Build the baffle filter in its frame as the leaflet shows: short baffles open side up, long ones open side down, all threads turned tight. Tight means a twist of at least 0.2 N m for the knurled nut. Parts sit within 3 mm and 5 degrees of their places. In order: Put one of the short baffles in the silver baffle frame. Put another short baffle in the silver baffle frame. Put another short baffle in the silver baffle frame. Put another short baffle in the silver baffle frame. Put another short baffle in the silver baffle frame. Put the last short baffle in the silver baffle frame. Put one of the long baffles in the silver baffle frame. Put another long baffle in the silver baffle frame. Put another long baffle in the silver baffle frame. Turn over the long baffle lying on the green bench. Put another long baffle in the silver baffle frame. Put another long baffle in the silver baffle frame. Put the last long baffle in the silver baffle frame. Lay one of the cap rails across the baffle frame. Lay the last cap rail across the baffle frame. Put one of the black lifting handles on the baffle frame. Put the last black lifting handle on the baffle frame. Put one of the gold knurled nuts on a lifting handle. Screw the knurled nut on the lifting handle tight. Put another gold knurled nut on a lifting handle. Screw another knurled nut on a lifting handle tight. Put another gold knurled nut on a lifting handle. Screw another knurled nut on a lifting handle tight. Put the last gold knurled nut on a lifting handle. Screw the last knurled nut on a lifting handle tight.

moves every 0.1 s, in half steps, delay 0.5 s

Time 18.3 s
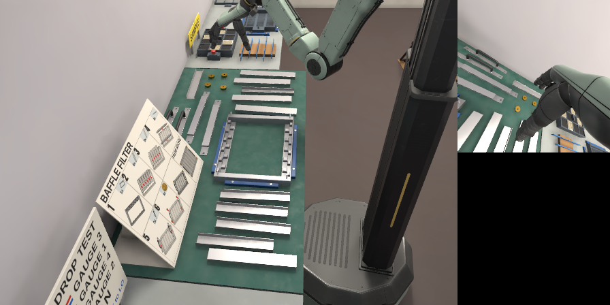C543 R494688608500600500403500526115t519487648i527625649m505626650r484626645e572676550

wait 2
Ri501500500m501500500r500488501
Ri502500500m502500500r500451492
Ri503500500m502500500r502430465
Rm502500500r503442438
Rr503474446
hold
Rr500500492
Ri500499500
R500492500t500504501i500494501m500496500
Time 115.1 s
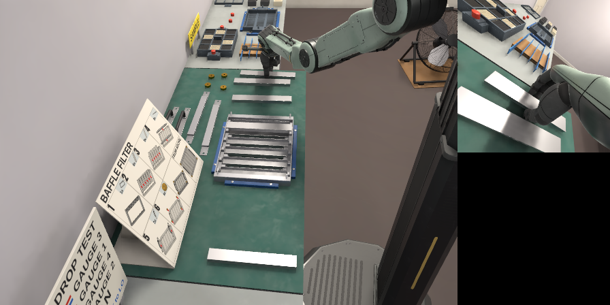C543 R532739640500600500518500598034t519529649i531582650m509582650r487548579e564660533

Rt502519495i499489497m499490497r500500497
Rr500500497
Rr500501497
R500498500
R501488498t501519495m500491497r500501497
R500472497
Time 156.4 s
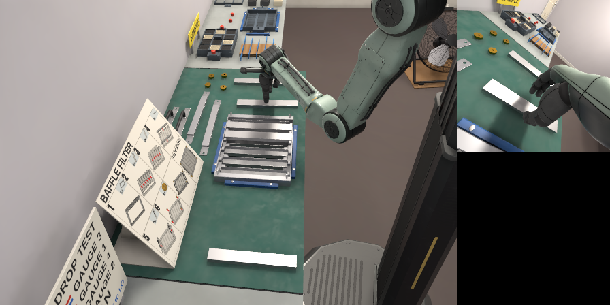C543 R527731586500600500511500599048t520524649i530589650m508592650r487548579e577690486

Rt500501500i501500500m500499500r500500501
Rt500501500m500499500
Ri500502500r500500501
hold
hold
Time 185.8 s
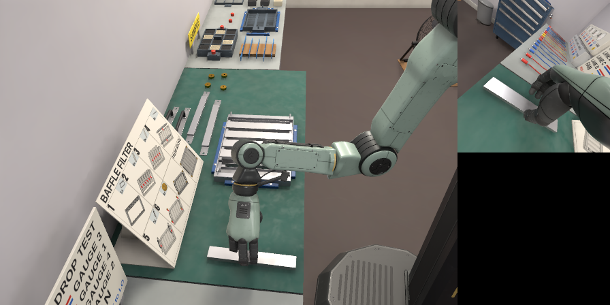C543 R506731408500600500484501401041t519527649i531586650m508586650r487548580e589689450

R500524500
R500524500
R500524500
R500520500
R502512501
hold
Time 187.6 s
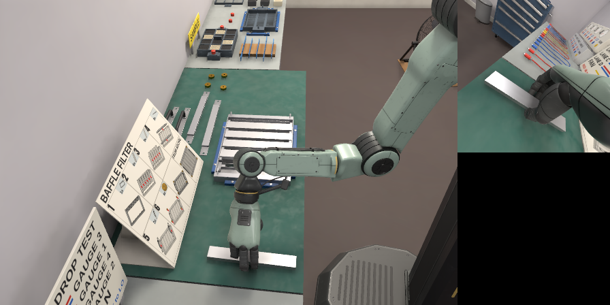C543 R506739408500600499483499402033t519530649i531582650m508583650r487548580e591689451

Rm500491497r500501497
R498494499r500501497
R498480499
R500462507500508500500r500501497
R502450521500522500500
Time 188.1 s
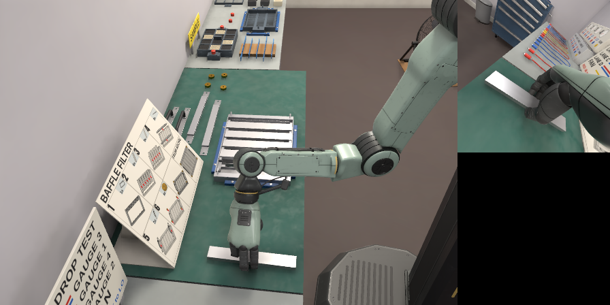C543 R506739408500600499483499401031t520532649i531582650m508582650r487549574e591689451

R504450540500538500500
R503460554500554500500r500502499
R504474560500562500500
R505482562500564500500
R503490561503564500500
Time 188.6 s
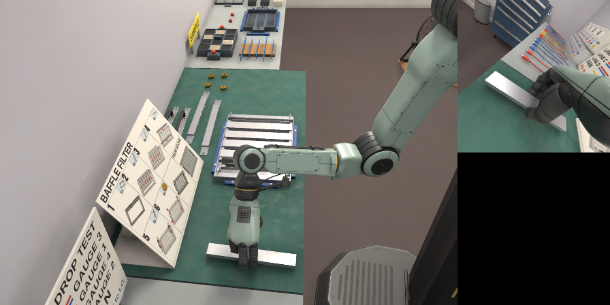C543 R506735408500600499480499402031t520532649i531582650m508582650r487550570e591689451

R502494563503564500500
R502496563502566501500
R505500562502566501500
R505500562502564501500
R502500563502564501500
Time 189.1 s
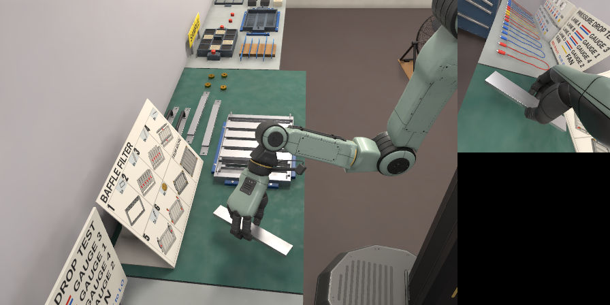C543 R507725423500600499435499424031t520532649i531582650m508582650r487552568e605693454

R502500563501564498500
R502502563501564498500
R502502563503564500500
R503500561503564500500
R503500561503566500500
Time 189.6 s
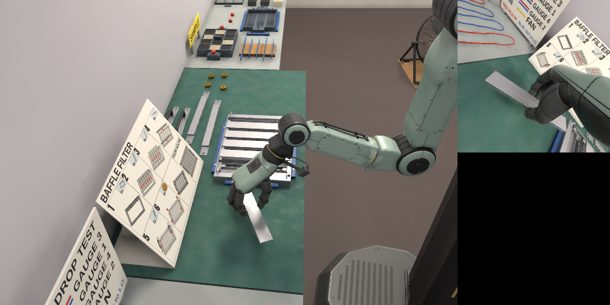C543 R508724440499600499403499477031t520532649i531582650m508582650r487552568e618694455

R503500561503566500500
R502500563503564500500
R502502563504564498500
R502502563502564497500
R502500563501564498500
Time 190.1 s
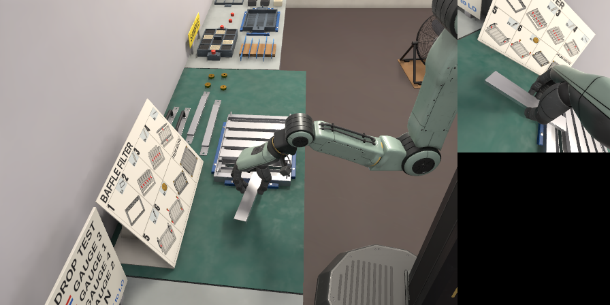C543 R509724458499600499407500538031t520532649i531582650m508582650r487552568e620694455

R503500561501564498500
R502502560502564497500
R502508556502558497500
R502512548501550498500
R502518536501538498500
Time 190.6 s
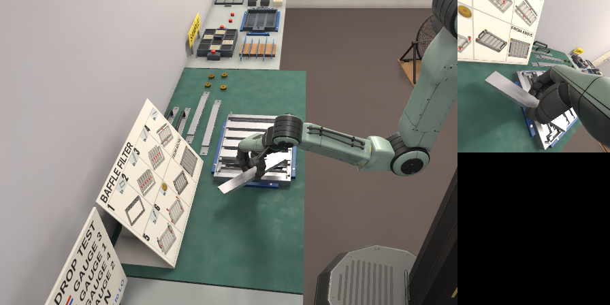C543 R510724475499600500447500585031t520532649i531582650m508582650r487552568e611694455

R500522524501524498500
R501520513501512498500
hold
hold
hold
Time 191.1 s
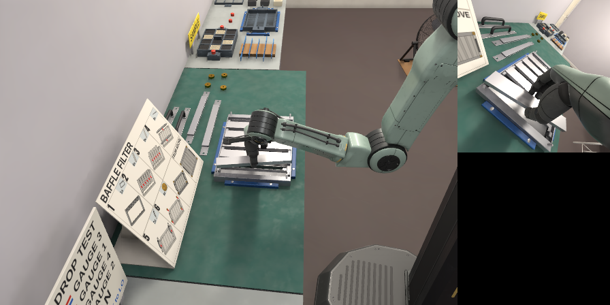C543 R511726491500600500502500600031t520532649i531582650m508582650r487552568e598691456

R500500500
hold
hold
hold
R500502493515502496500
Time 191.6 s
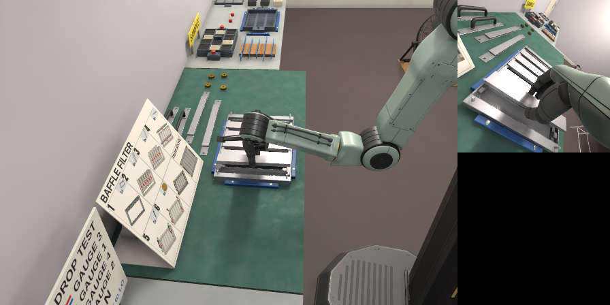C543 R511730494500600500513500599031t520532649i531582650m508582650r487552568e594691457

R500506490527502493500
R499510492520500492500
R498512496506500495500
R494510501
R493508503
R497510500499500504500
R501512498500500507500
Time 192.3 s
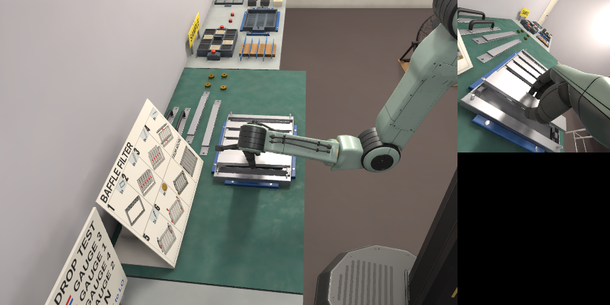C543 R511731494504599512514487598031t520532649i531582650m508582650r487552568e594690455

R501512498500498507500
R503510500501498506500
R503508500
hold
R500502500
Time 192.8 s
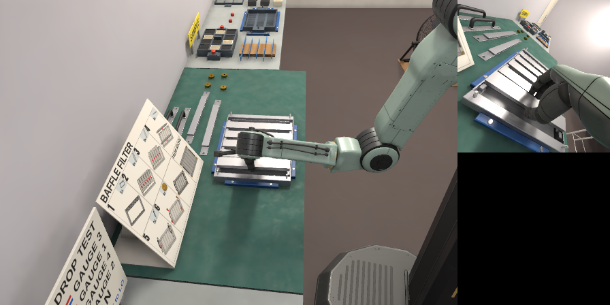C543 R510734494504599513514486598031t519532649i531582650m508582650r487552568e593690455

hold
hold
hold
hold
Rt501510498i499495499m500496499
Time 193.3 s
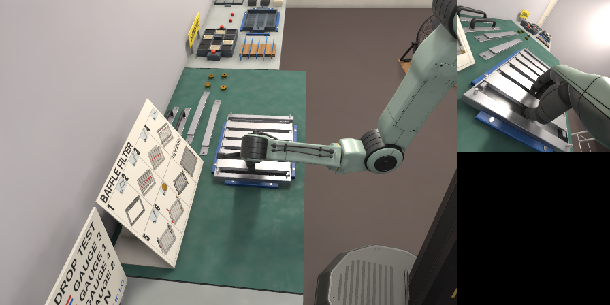C543 R510736494501599514514486598031t520532649i531582650m508582650r487552568e596691455

Rt500499500i500499500m500499500
Ri500501500m500501500
hold
R501494498t500499500i500501500m500501500
R501486498i500501500m500501500
R500474500t500496500i500504500m500504500
R500468500t500496500i500503500m500503500r500498503
R500470500m500501500r500497507
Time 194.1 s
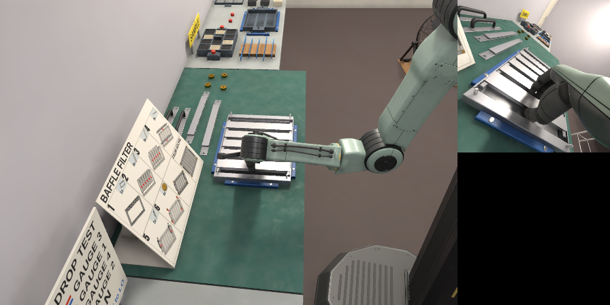C543 R510736494501599514514486598034t519530649i531583650m508583650r487552568e596691455

R500478500r500497508
R500488500i500499500r500499507
Rr500499505
hold
Rr500500502
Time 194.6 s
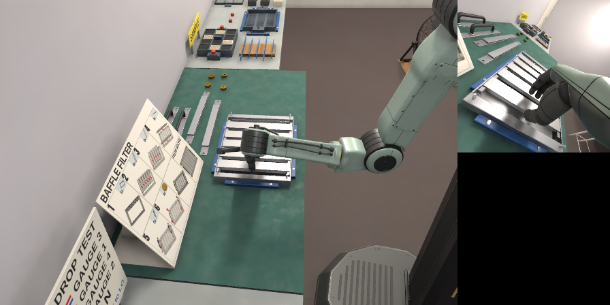C543 R511730493501599514514486598041t519527649i531587650m508587650r487551569e595691455

hold
Rt500496501i499506501m499495497
Rt500484502i496519502m498480484
Rt500471501i495530501m499469464
Rt501470499i492527498m500474454
Rt501477496i493519495m501488464
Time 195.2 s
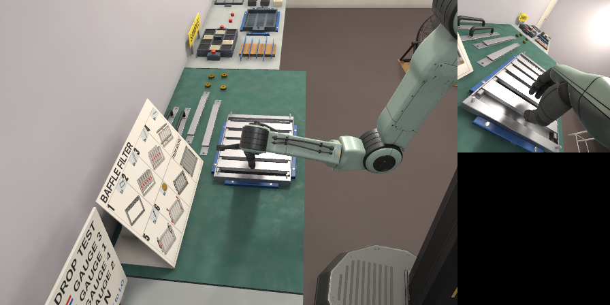C543 R511728493501599514514486598041t519526649i531586650m508586650r487548579e595691455

Rt500488497i494509497m501498478
Rm501500490
Ri499503499
R500496500t500506501i500499500m500500498
R500476500t500510501i500495501
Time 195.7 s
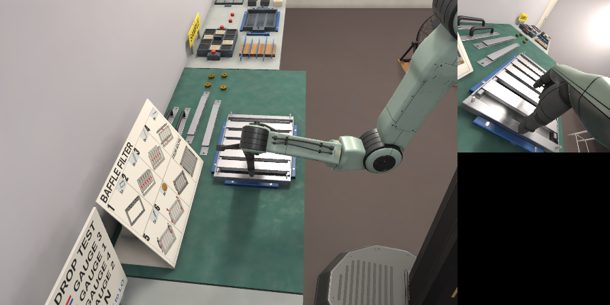C543 R511728493501599514514486598072t520495650i524619651m507553605r487549580e595691455

R500456500t500512501i500492502
R500454500t500511500i500491501
R500464500t500510500i500490500
R499480502t500510500i500490500
Rt500509497i500490500
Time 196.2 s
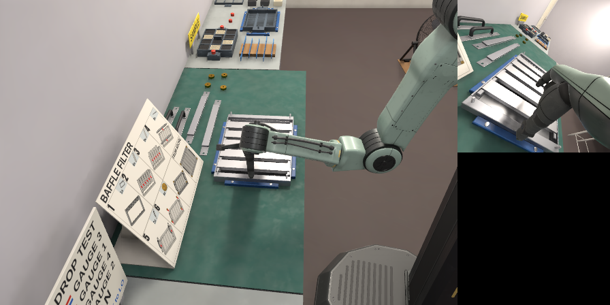C543 R511727493501599514514486598078t520491648i520623649m508552590r487549580e595691455

R500500500t500510490i500489495
Rt501511484i500489490
Rt501507486i501491485
Rt502506490i502492486
Rt501506495i502491491 B502500500
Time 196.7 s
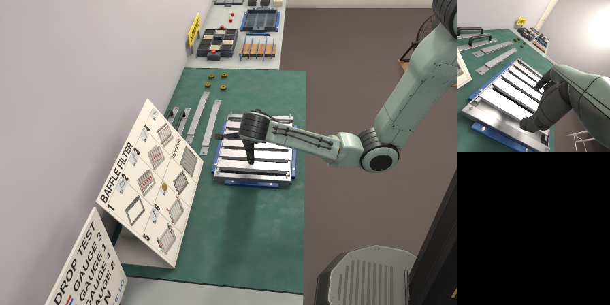C543 R510718494501599514514486598053t520508649i520608650m508553590r487549580e593690455

Rt501507497i501496496 B510500500
Rt500503499i500497499 B524500500
R494504501500500500500i500498500 B537500500
B544500500
B546500500
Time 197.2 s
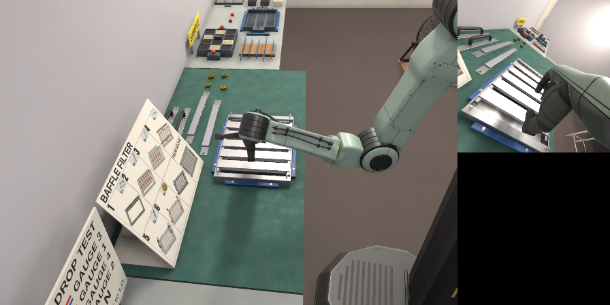C543 R510718493501599514514486598030t522522630i521590632m508553590r487549580e593690455

Rt501503499i501497499m500500499r500500499 B543500500
R506496499t500502500i500499500m500500499r500500501 B534500500
Rt500501500i500501500m500500501r500500501 B520500500
Ri500501500m500500501
hold
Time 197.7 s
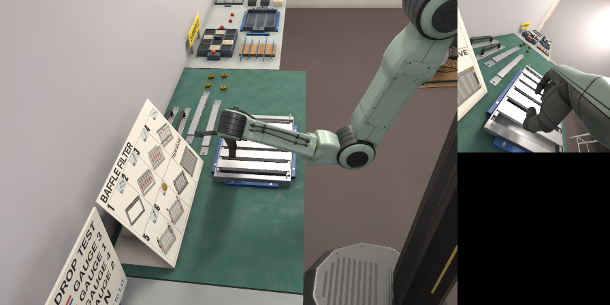C543 R493718498501599514514486598023t522527629i522585631m508553590r487549580e578690459

hold
hold
hold
hold
hold
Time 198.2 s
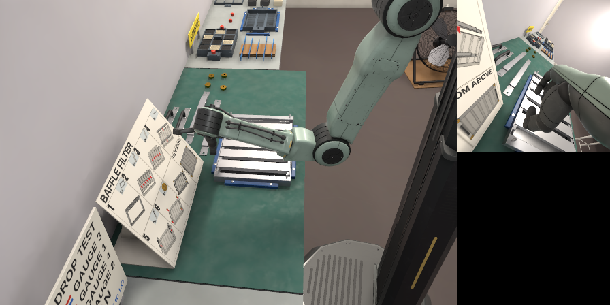C543 R481718502501599514514486598021t522529628i523584630m508553590r487549580e564690463

hold
R498502523498486499500
R494508550497468500500
R495510573497454500500
R496510588496446499500
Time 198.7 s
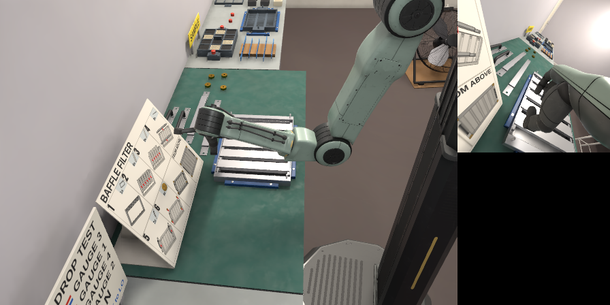C543 R482718501501599514514486598021t522528628i523584630m508553590r487549580e564690463

R496510593496442499500
R495510590497442500500
R494510584499446502500
R494508581499450502500
R495508580497450500500
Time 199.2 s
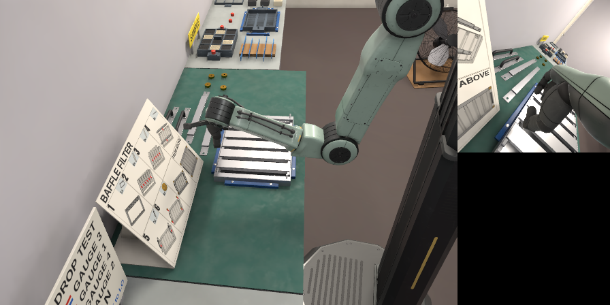C543 R481720513499599511487489599021t522528628i523584630m508553590r487549580e570692465

R495508580498450499500
R492510580500452500500
R493512579500452500500
R493514579498452499500
R493520579500450497500
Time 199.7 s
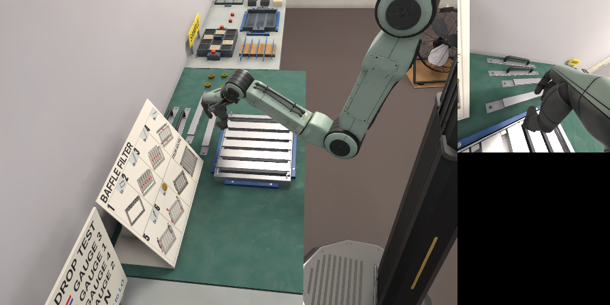C543 R479723537496600505439494579021t522528628i523584630m508553590r487549580e575692472

R494524577500452497500
R495530565498460499500
R497534549500470500500
R498534530502482501500
R500526514502492501500
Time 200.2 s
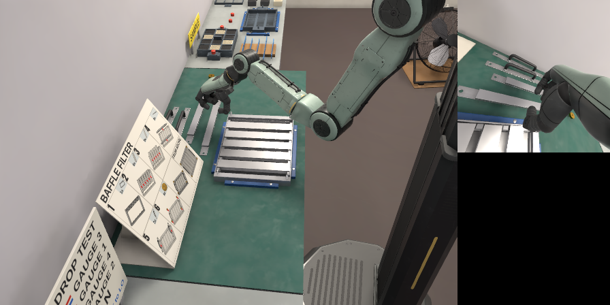C543 R477727558497600501410497543021t522528628i523584630m508553590r487549580e568688487

R499514504
hold
R501500498500500500500
hold
hold
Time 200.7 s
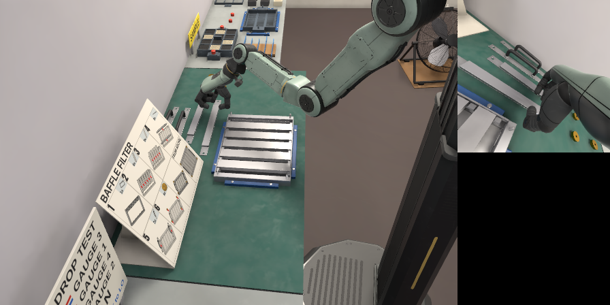C543 R476736572499600500401499514021t522528628i523584630m508553590r487549580e561679505

R497510500
R496520499
R497524500
R500526500
R500526500
R501522498
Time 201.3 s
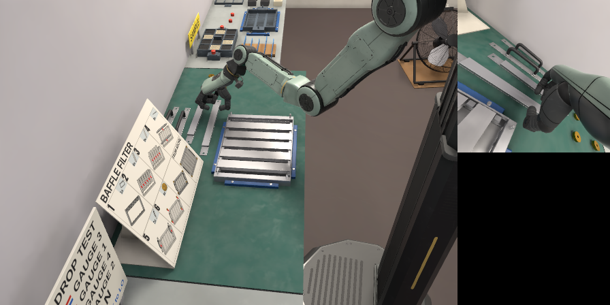C543 R476737572498600500401498514021t522528628i523584630m508553590r487549580e561679505

R500512500
hold
hold
Ri499501501
Rt500501500i500499500
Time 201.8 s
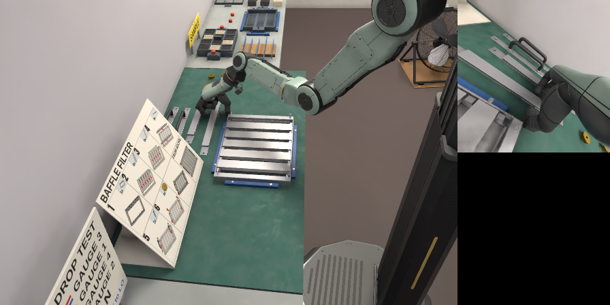C543 R475744572499600500401499514021t522528628i523584630m508553590r487549580e560679506

Rt500505500i500496500
Ri500495500
Rt500504500
Ri500501500
R501502498t500502500
Rt500502500
